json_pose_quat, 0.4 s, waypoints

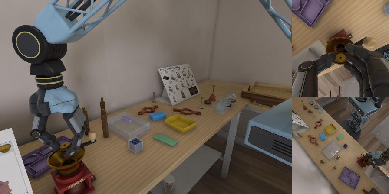R 460 681 185, 0 0 -100, -40 -92 0, 23, tips 0 -23 175, 30 21 177, 0 23 178, -30 22 177. Camera 0 687 467, 79 -51 -34, -54 -84 -1
{"arm": {"position": [0.460, 0.681, 0.185], "rotation": [0.002, -0.979, 0.205, -0.001], "gripper": 0.023, "thumb": [0.000, -0.023, 0.175], "index": [0.030, 0.021, 0.177], "middle": [0.000, 0.023, 0.178], "ring": [-0.030, 0.022, 0.177]}}

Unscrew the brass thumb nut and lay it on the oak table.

{"arm": {"rotation": [0.005, -0.995, -0.097, 0.000], "gripper": 0.007, "thumb": [0.000, -0.014, 0.172], "index": [0.030, 0.016, 0.176], "middle": [0.000, 0.015, 0.175], "ring": [-0.030, 0.017, 0.176]}}
